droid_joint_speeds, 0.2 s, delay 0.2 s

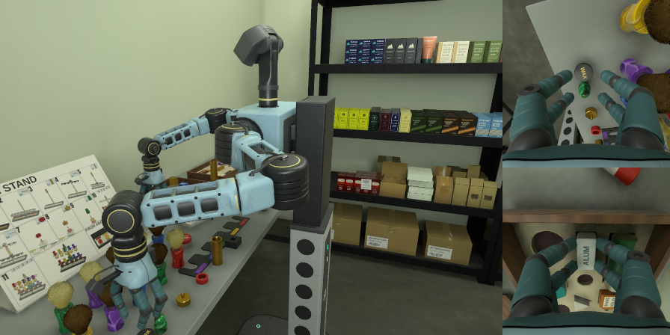R joints 87 -1 -102 64 -87 77 -115, 496 56 41, 0 0 -100, 100 0 0, 21, tips 19 -18 131, 19 19 131, -19 18 131, -19 -19 130. L joints 93 143 -99 113 -94 85 -42, 122 596 78, 0 -2 -100, 98 -21 1, 36, tips 19 26 131, 19 -26 131, -19 -26 131, -19 26 131. Torso joints 699. Base. Camera -294 1022 553, 35 -89 -30, -93 -37 -1

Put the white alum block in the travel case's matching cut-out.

[0.00, 0.01, 0.00, 0.02, -0.01, -0.01, 0.01, 0.74, 0.000, -0.006, 0.000, 0.000, 0.006, 0.000, 0.000, 0.006, 0.000, 0.000, -0.007, 0.000, -0.02, 0.00, 0.01, 0.00, 0.01, -0.01, 0.00, 0.68, 0.000, 0.000, 0.000, 0.000, 0.000, 0.000, 0.000, 0.000, 0.000, 0.000, 0.000, 0.000, -0.002, 0.000, 0.000, 0.00]
